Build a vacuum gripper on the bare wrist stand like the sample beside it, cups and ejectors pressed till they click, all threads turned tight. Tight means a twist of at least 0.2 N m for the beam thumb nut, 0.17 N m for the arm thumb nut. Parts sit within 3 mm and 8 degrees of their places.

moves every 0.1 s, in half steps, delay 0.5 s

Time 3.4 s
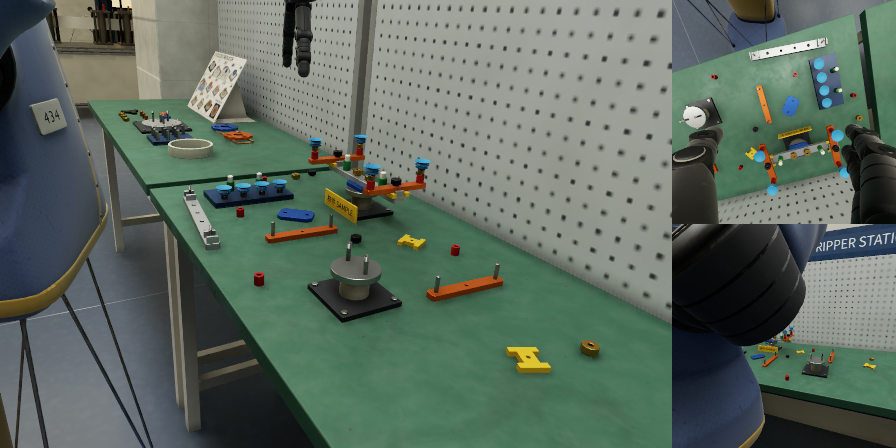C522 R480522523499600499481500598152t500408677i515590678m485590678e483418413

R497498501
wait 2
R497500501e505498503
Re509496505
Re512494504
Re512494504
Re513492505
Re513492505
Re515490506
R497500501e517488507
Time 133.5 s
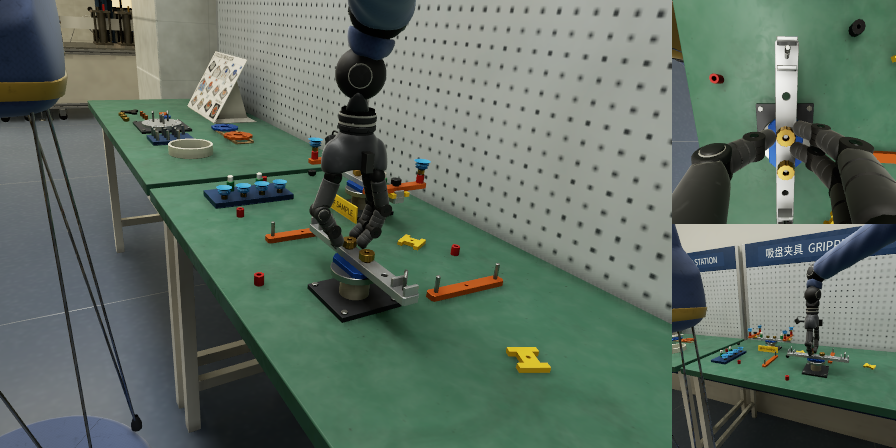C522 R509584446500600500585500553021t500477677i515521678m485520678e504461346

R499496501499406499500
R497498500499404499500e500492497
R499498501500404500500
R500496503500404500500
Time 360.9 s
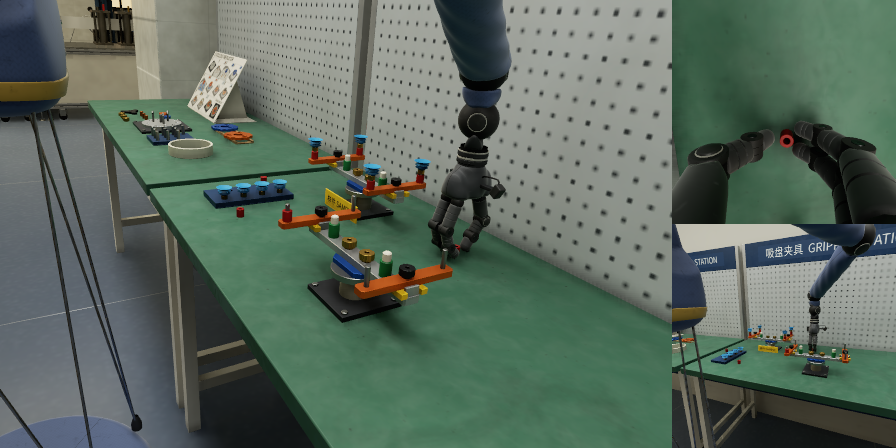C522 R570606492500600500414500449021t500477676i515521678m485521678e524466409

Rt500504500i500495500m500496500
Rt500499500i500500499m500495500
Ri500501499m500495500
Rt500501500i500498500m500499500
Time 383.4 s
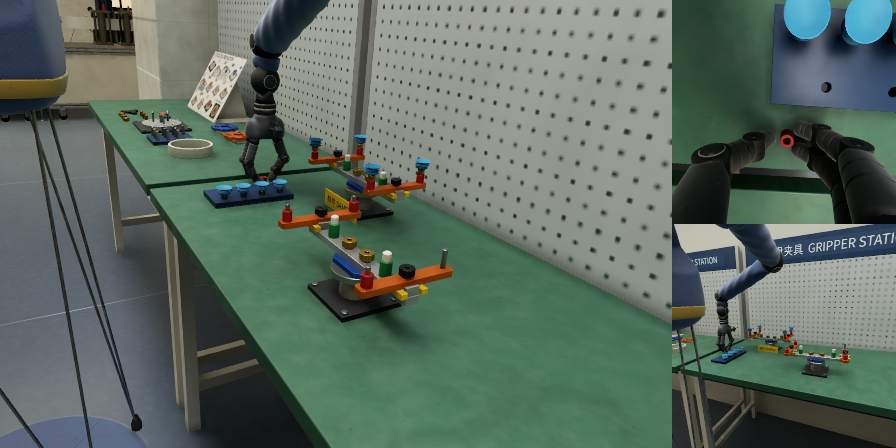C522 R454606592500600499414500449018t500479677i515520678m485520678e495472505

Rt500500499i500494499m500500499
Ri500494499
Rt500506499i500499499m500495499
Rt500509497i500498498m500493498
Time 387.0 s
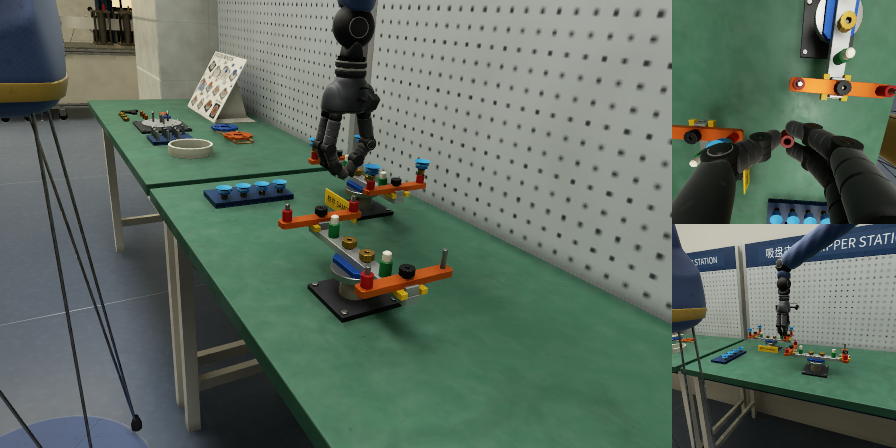C522 R508568492500600500414500449004t500486677i515511678m485514679e521439394

R553494394e457510411
R554494394e455512415
R553492397e457512425
R550492405e459510434
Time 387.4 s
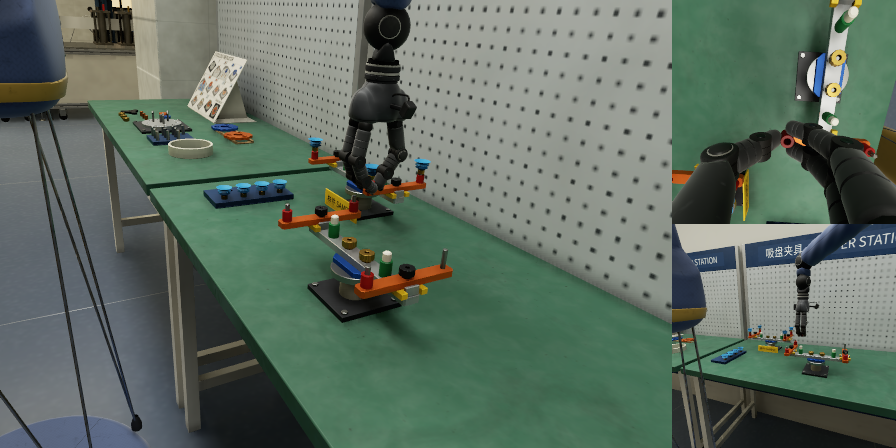C522 R521568469500600501414500449004t500486677i515511678m485514679e514440369

R543494415t500507497i500495498m500493497e466508450
R534494432t500508497m500492497
R525496451
R513504473t500507497
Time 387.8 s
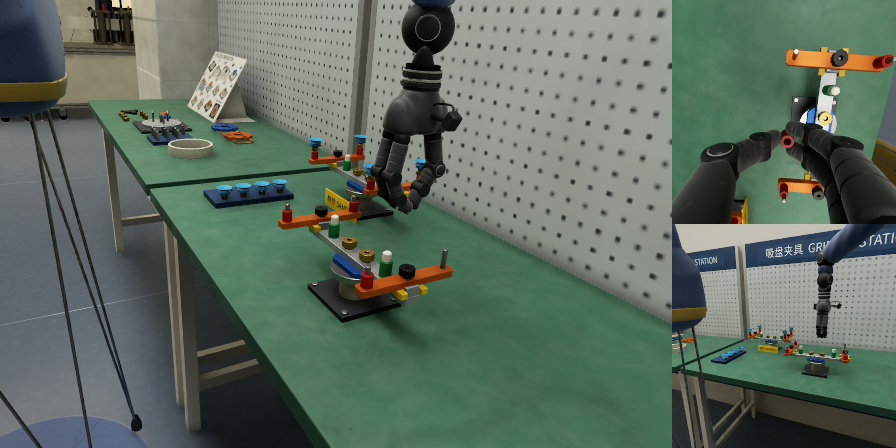C522 R534567445500600501414500449004t500486677i515511678m485514679e504441349

R503510492t500506498i500497499m500494498
R496510501
R497508503
hold
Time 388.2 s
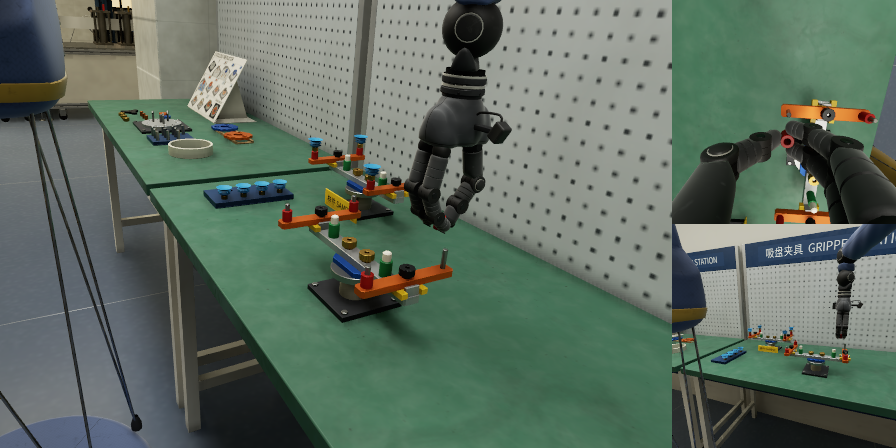C522 R544566426500600501414500449004t500486677i515511678m485514678e496443336

R496500501
hold
hold
hold
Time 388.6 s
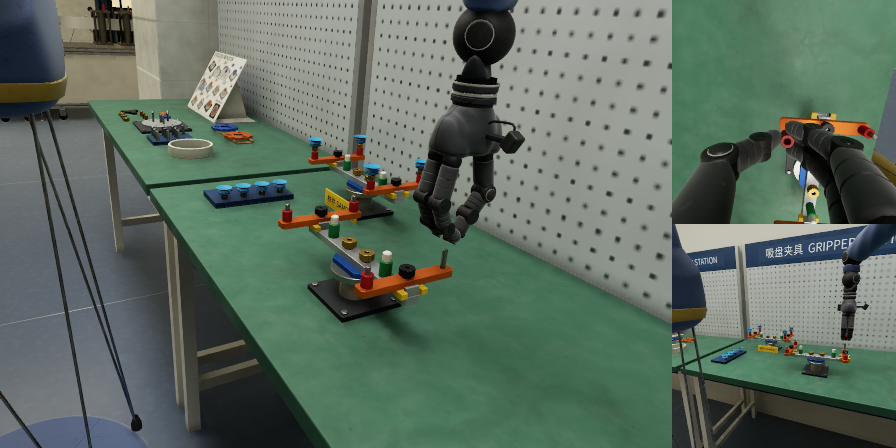C522 R546568423500600500414500449004t500486677i515511678m485514679e495444335

hold
hold
R497498500500500503500
R497502500500500506500
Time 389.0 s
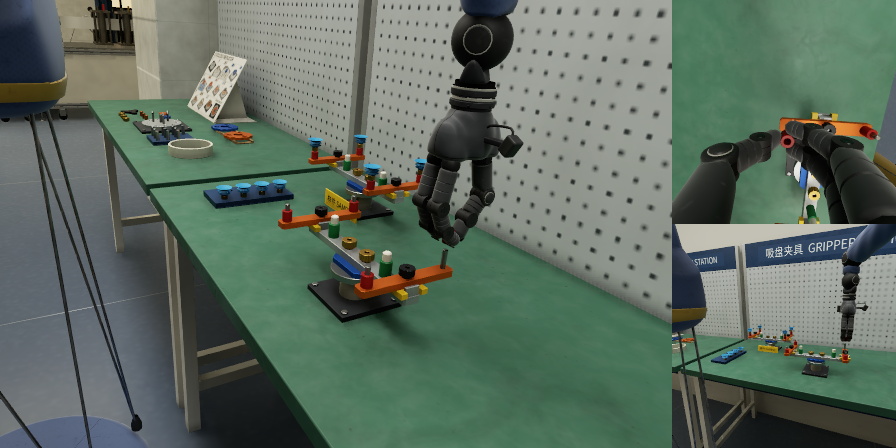C522 R546569423500600500414500449004t500486677i515511678m485514679e496444335

R497504500500500506500
R497506500
R496508501
R496512501
R496520501
R497528500
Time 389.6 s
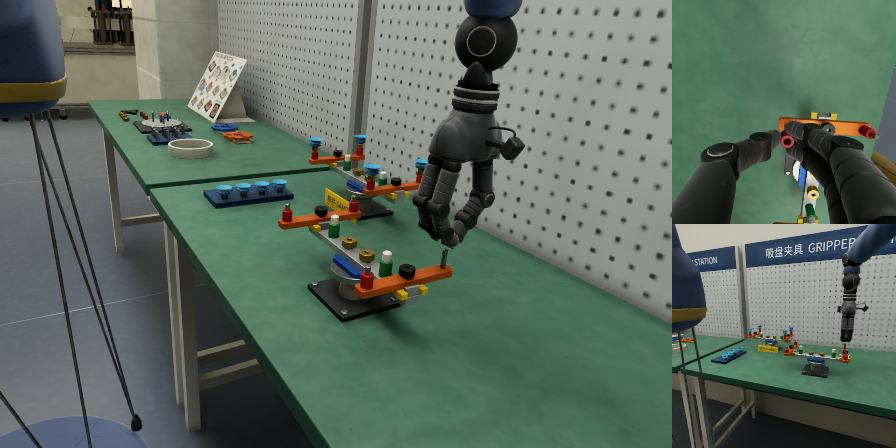C522 R546570423497600500414498449004t500486677i515511678m485514679e496444336

R499528501
R499524501
R497514500
R497506500
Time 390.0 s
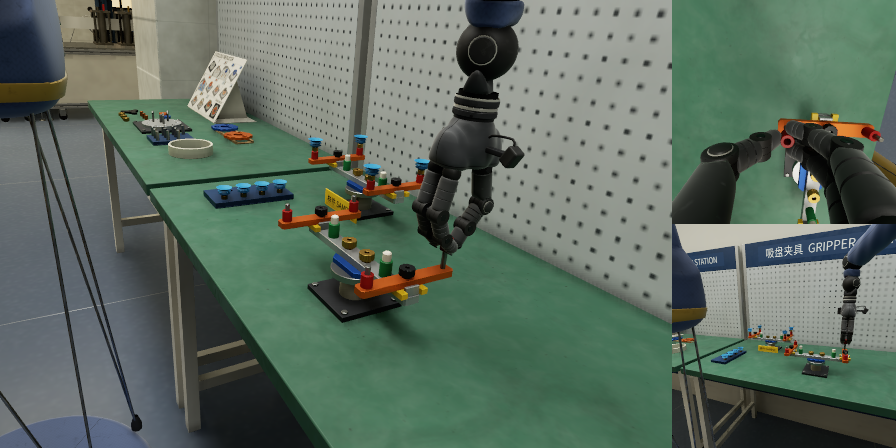C522 R546573423497600500414497449004t500486677i515511678m485514679e497445337

R497502500
hold
hold
hold
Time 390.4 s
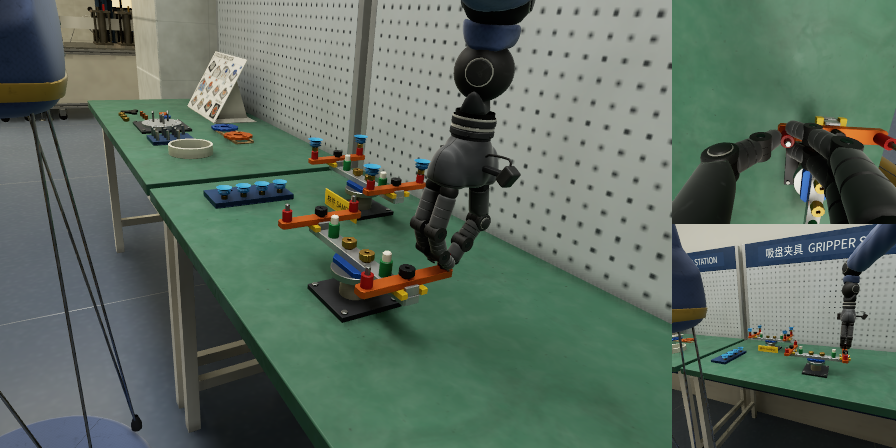C522 R546579423496600500414497449004t500486677i515511678m485514679e498447338

Rt500504498i500498499m500496498
Rt500501500i500499500m500499500
R496496501t500499500i500501500m500501500
R496490501t500498500i500503500m500502500
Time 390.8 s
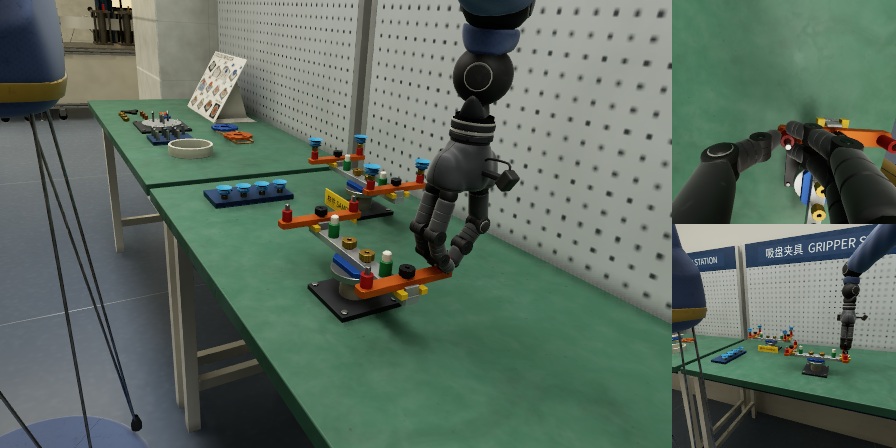C522 R546580423497600500414497449004t500486677i515511678m485514679e498448338

R496470501499500499500t500496500i500504500m500504500e497488497
R494450506500498497500t500495500i500506500m500505500e493480493
R474446528500494497500t500493500i500508500m500507500
R448456553500490497500m500504500
R429474579500484497500m500502499
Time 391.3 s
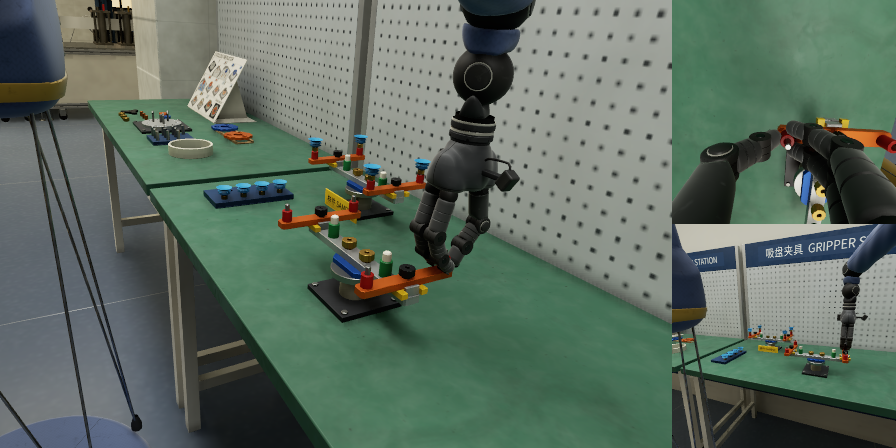C522 R546580423497600500414497449006t500485677i515512678m485515679e498448338

R419488591500480497500e531488550
R413496594499480499500
R411496595500480500500
R411498595501480501500e539494570
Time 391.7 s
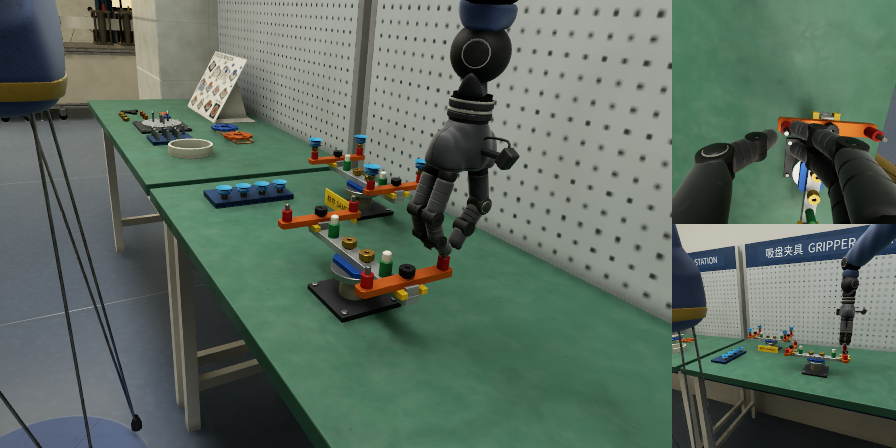C522 R544572425498600500415499447017t500479677i515518678m485520679e497445337

R413498594501480501500e541490580
R413496594501480501500e540494592
R413498594500480503500e540498597
R411506595500480503500e540504606
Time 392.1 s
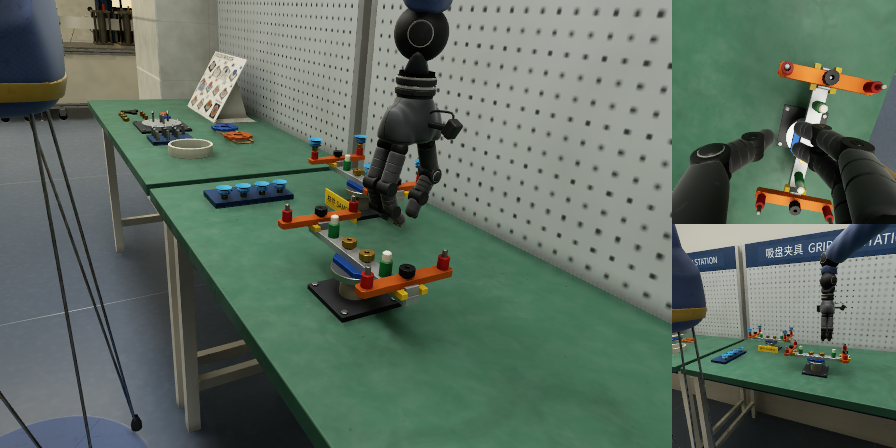C522 R527569443501600500423500436023t500476677i515522678m485522678e503442347

R413514594501480501500e536508610
R414518593501480501500e530514618
R413516594501480501500e525518619
R413516594500480500500e521520626
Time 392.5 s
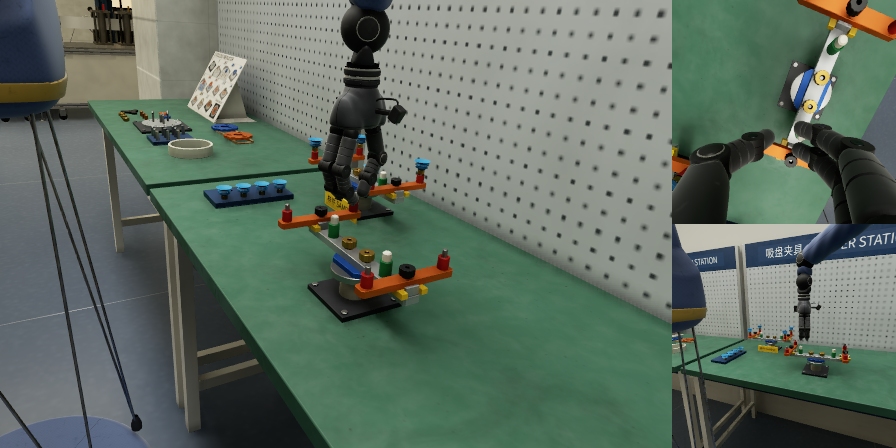C522 R509569463501600500434500425023t500476677i515522678m485522678e513439366

R411518593501480499500e514520630
R413518594503480500500e504524632
R413516594501480501500e497524633
R416516591500480500500e491524630
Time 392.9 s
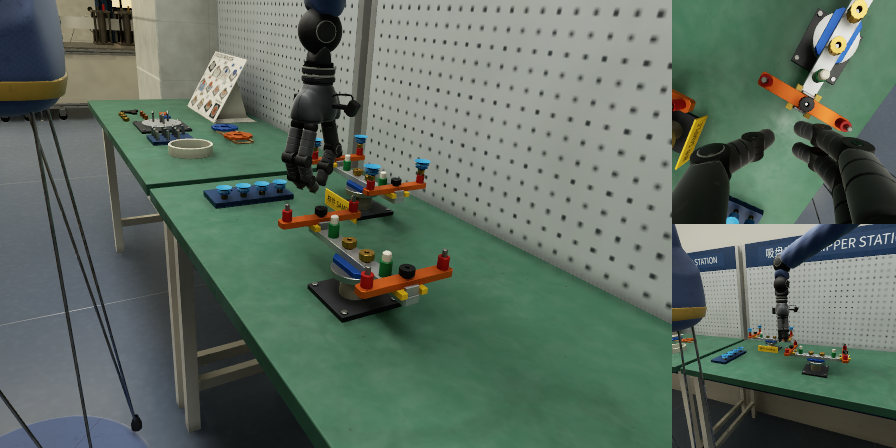C522 R490572484500600499446500416023t500476677i515522678m485522678e521440393

R413518591501480501500e481528631
R413518594501480501500e477528624
R414516593501480501500e467528625
R420516584500482500500e466526612
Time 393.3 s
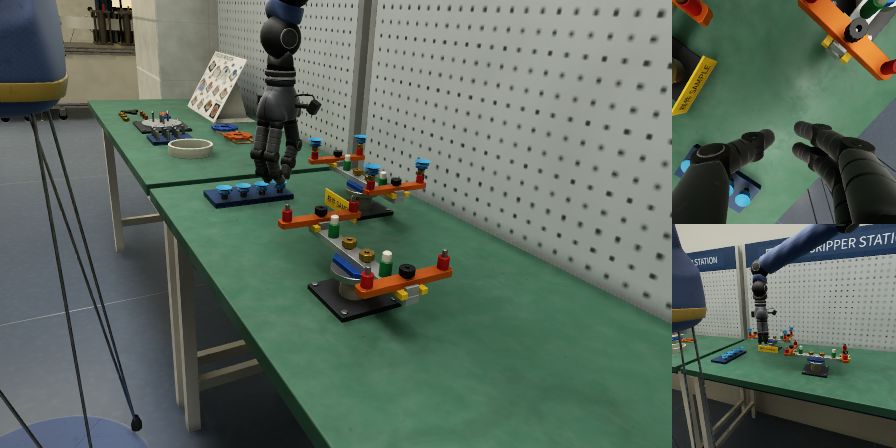C522 R471576504501600500459500409023t500476677i515522678m485522678e524444425

R427514575501484499500e467522595
R441512559503486500500e470518573
R455510546503490500500
R477510525
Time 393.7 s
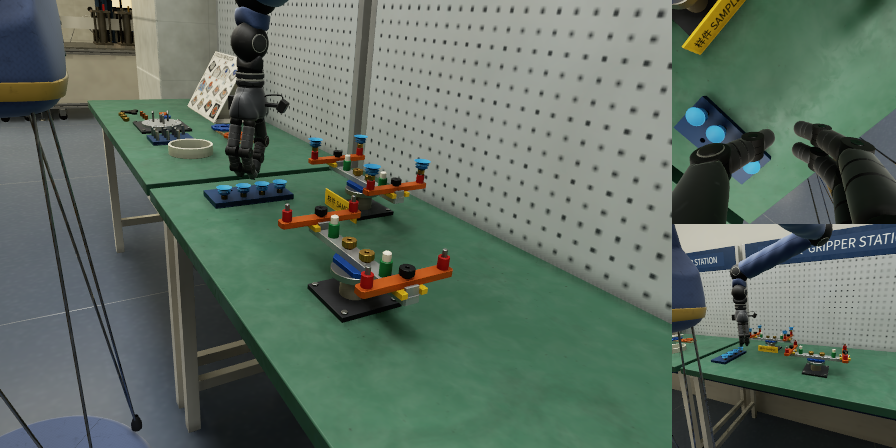C522 R453580525500600499474500404023t500476677i515522678m485522678e520448456

R491514508500498500500
R499514501
R497508500
R497504500
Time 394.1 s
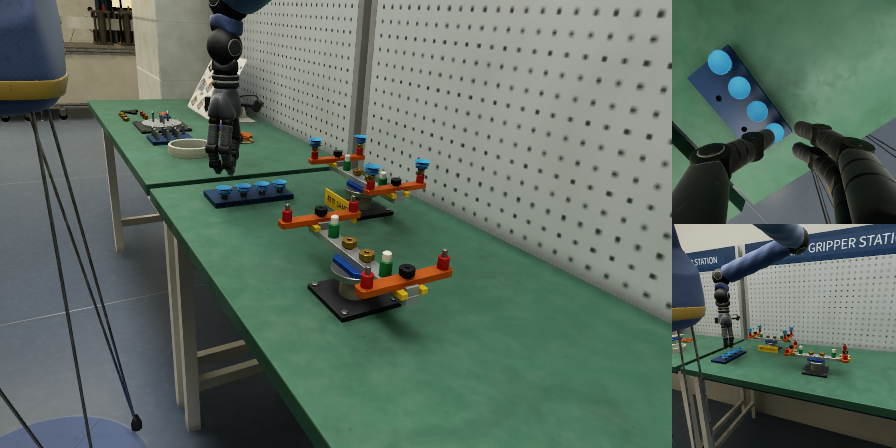C522 R438584541500600499486499401023t500476677i515522678m485522678e512453479

hold
hold
hold
R499512501
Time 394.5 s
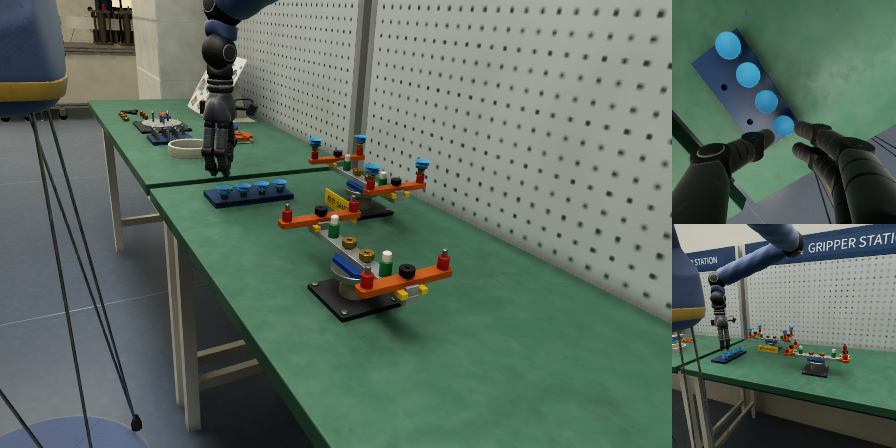C522 R435587544500600500488500401023t500476677i515522678m485522678e510456483

R499526501
R499530501
R500526500
R497520500
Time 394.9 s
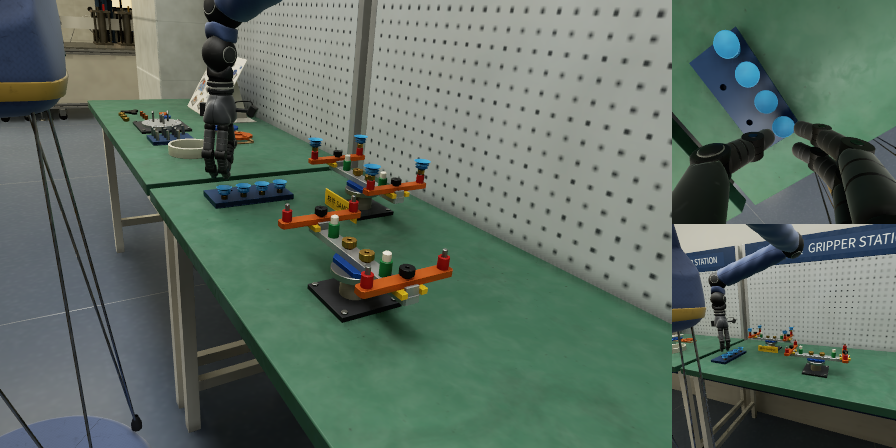C522 R435588544500600500488500401023t500476677i515522678m485522678e510456483

R497512500
R497506500
hold
Rt500500499
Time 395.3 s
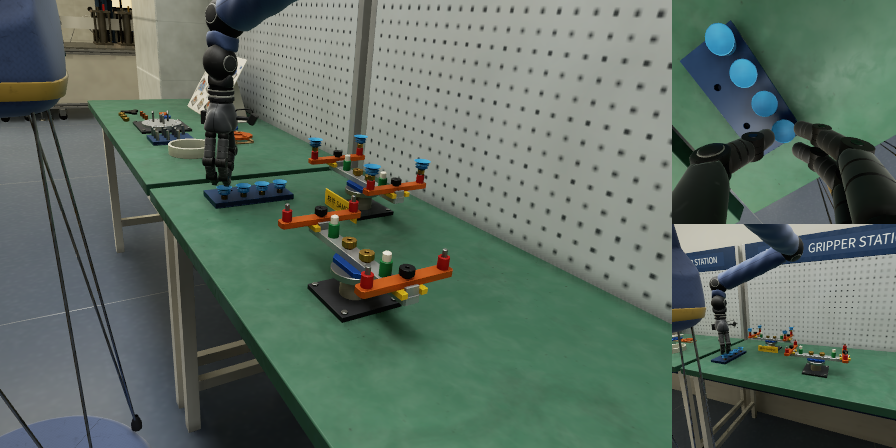C522 R435593544500600500488500401023t500476677i515522678m485522678e510460484

hold
Rt500501499
hold
hold
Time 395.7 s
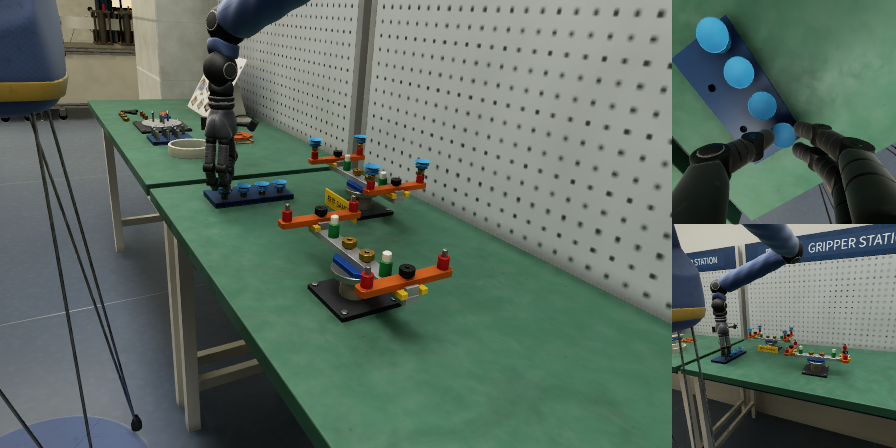C522 R435596544500600500488500401023t500476677i515522678m485522678e510463484

hold
Rt500504500i500495500m500496500
hold
Ri500495500m500496500
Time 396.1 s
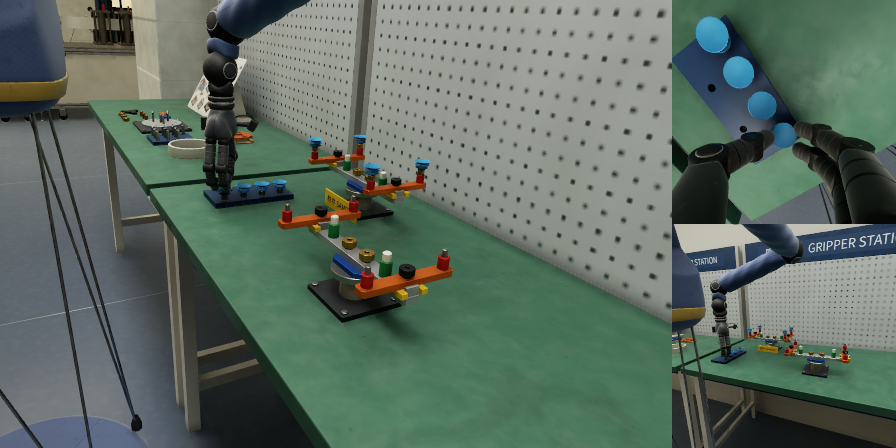C522 R435596544500600500488500401023t500477676i515522678m485522678e510463484

Rt500504500i500494500m500495500
Rt500504500
Rt500504500i500494499m500495500
Rt500499500i500499499m500495500
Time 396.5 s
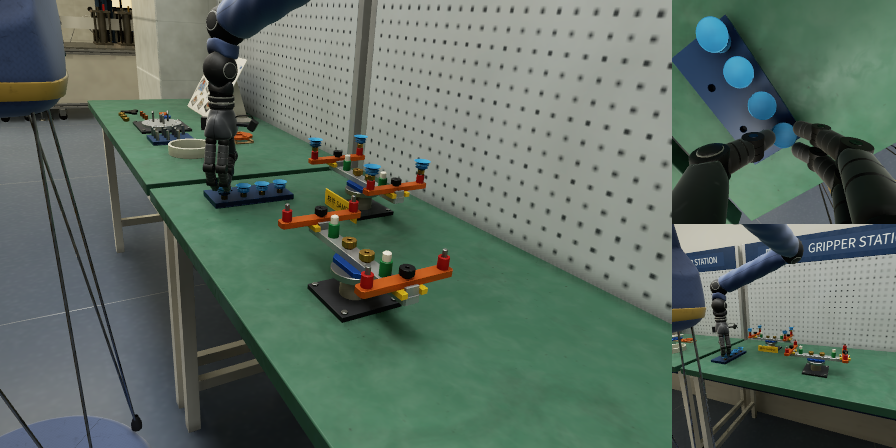C522 R435596544500600500488500401019t500478676i515520678m485520678e510463484

Rt500501500i500498500m500499500
Rt500504499i500496499m500498499
Rt500507498i500494498m500496498
R497502503t500509497i500493497m500494497
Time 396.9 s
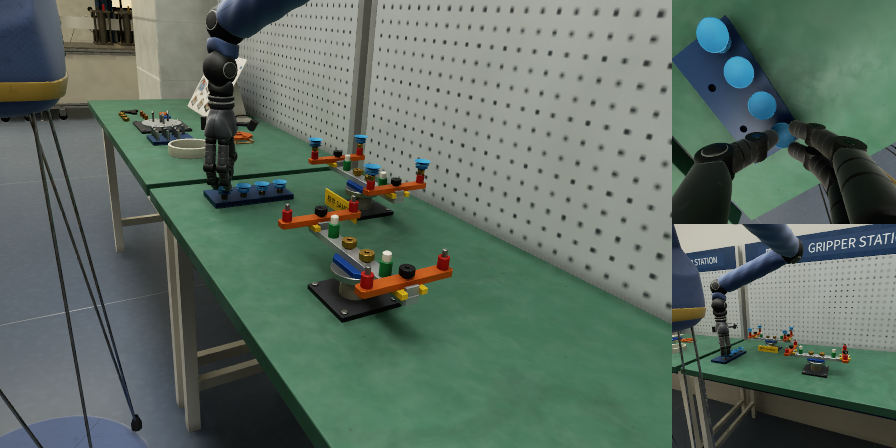C522 R435596544500600500488500401011t500481676i515515679m485516678e510463484

hold
hold
R497478500t500508497
R500456497500502500500
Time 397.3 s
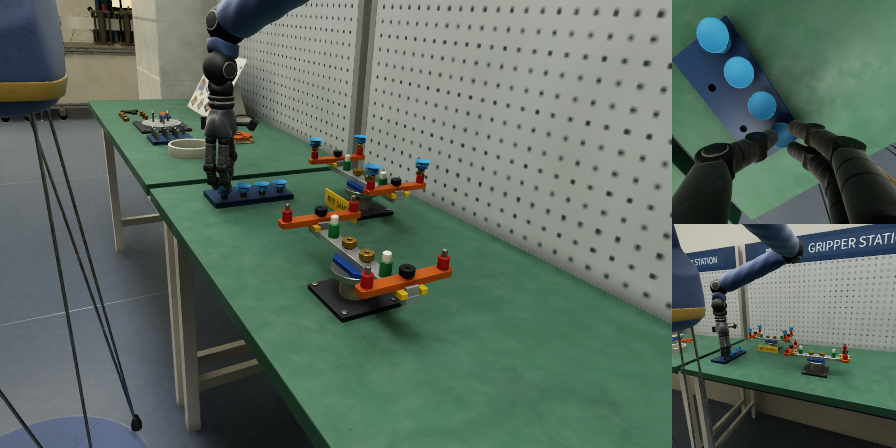C522 R435596544500600500488500401011t500481677i515515679m485515679e510463484

R509444478500508500500
R522446451500514500500t500506498i500494498m500495499e527460441
R539452427500522500500e536462413
R547460411500528500500t500507497i500493498m500494498e539468393
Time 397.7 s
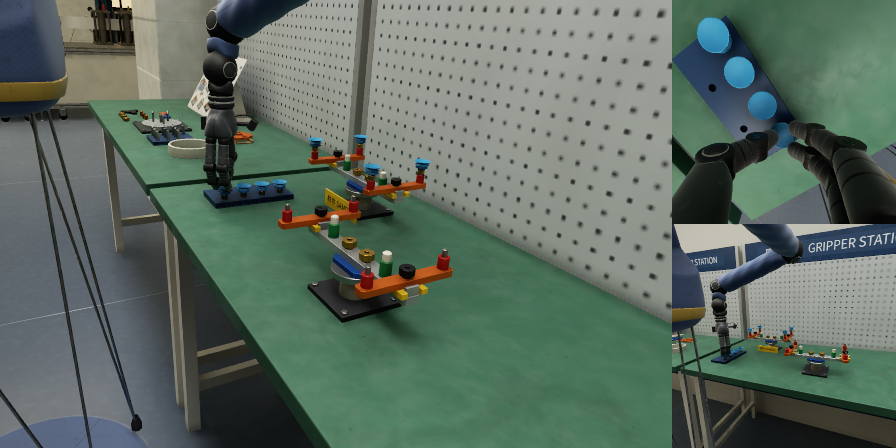C522 R435595544500600500488500401011t500481677i515515678m485516678e510463484

R552464401499530501500t500508497e540470376
R552462401499532501500i500493497m500494497e534468371
R550464402500532500500
R550464402499530499500
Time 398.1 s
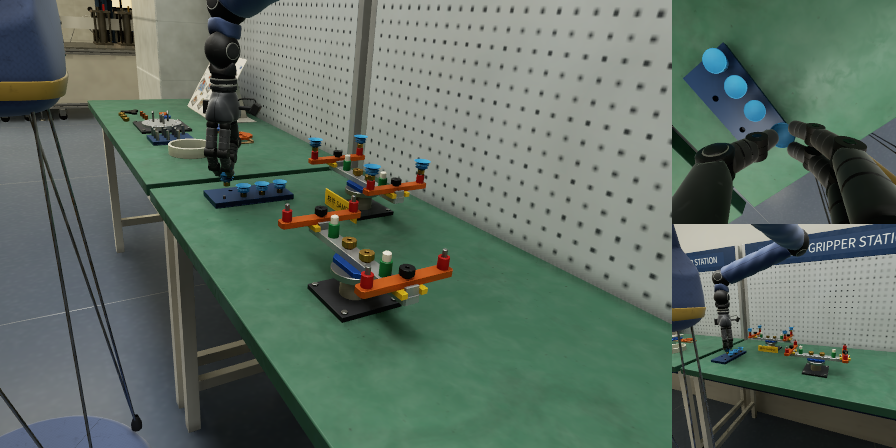C522 R439584537500600500481500402011t500481677i515515678m485515678e513455477

R550464402497530500500
R550462402497530500500e505470354
R552464401497530500500e497470349
R552464404499530499500m500494498e488474346
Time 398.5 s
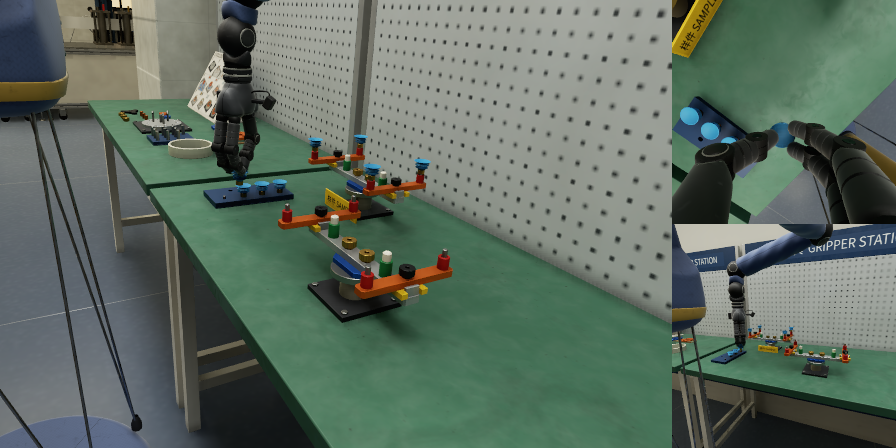C522 R451576515500600501458501409011t500481677i515514679m485515678e521447451

R550462402499530499500e477478345
R549462404497530500500e468480345
R546466412499528501500e460488356
R542470422499524499500e459492370
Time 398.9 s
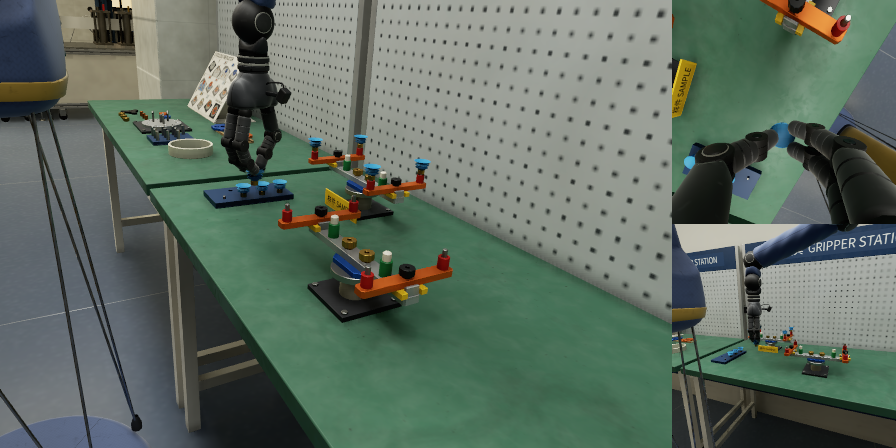C522 R463568494500600501439501421011t500481677i515514678m485515678e524441421

R531476437499520499500e463498400
R524482455497516500500
R512498478497508500500
R503510494
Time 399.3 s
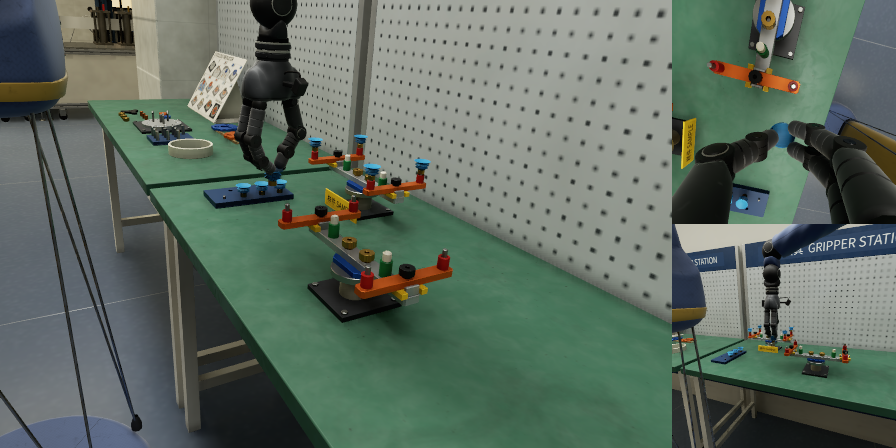C522 R474561472500600501422500437011t500481677i515514678m485515678e519436387

R499512501
R496508501
hold
R497500500
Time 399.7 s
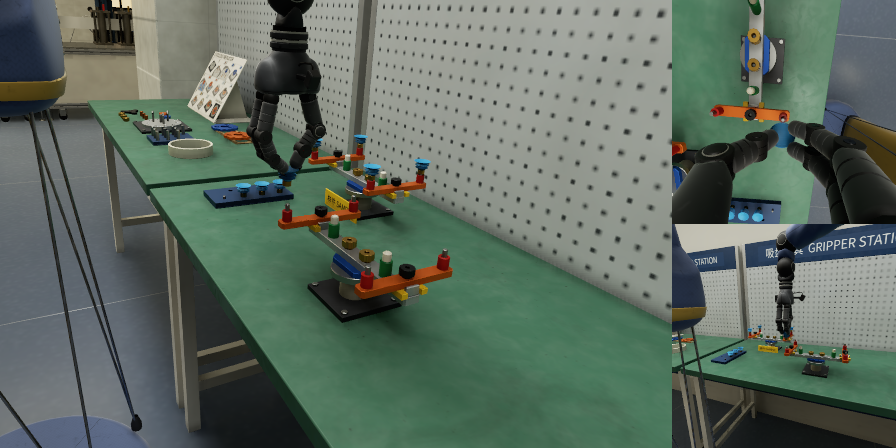C522 R481557459500600500414500449011t500481677i515514678m485515678e512435365

hold
hold
hold
hold
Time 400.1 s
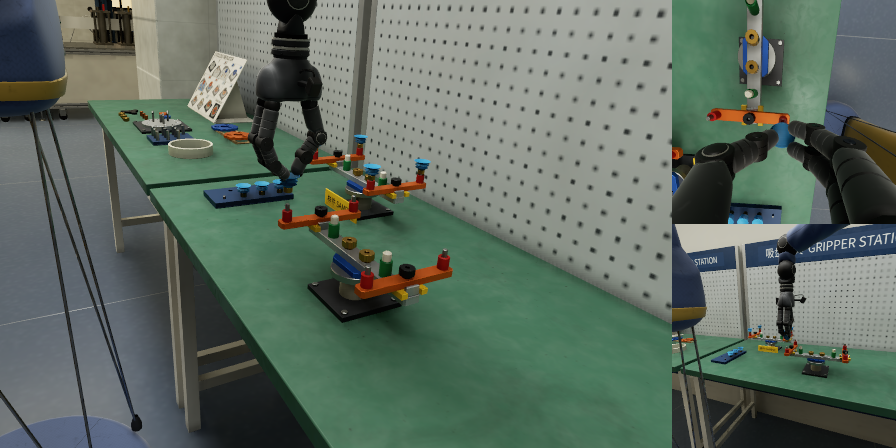C522 R481560459500600500414500449011t500481677i515514678m485515678e512436364

hold
R494500503502500496500
R493504504502500493500
R491510503500500494500
R494516503
R496518501
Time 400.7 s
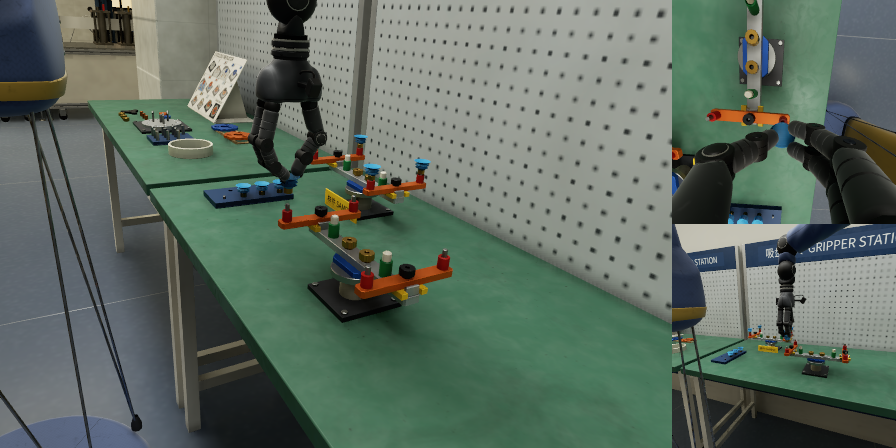C522 R481560459500600500414500449011t500481677i515514678m485515678e512437364

R497518500
R497514500
R499508501
R497504503
